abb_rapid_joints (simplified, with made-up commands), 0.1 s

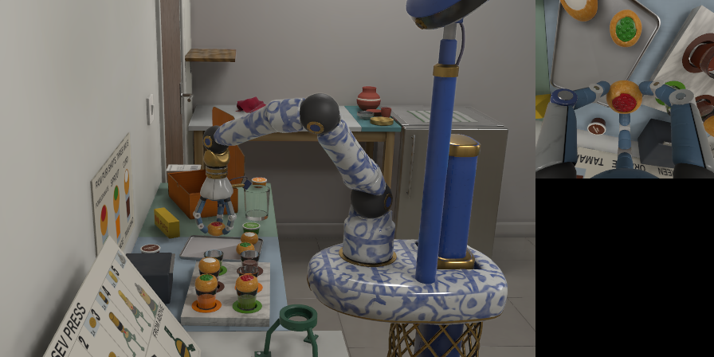R joints -48 38 -73 108 41 66 -120, 482 -40 101, 1 0 -100, 18 98 0, 48, tips 0 -32 146, 27 15 146, -29 16 146. Torso joints 573. Base. Camera 418 1578 747, -5 -95 -30, -100 4 1
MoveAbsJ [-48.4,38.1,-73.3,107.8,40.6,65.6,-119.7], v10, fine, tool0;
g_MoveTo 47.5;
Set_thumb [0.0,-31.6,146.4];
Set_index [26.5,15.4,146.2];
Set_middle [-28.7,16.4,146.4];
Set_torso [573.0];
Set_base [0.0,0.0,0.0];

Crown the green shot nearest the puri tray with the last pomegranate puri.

MoveAbsJ [-55.4,37.4,-75.6,105.5,39.3,69.2,-112.7], v300, fine, tool0;
g_MoveTo 32.6;
Set_thumb [0.0,-30.3,145.8];
Set_index [23.4,13.7,145.2];
Set_middle [-26.0,15.3,145.7];
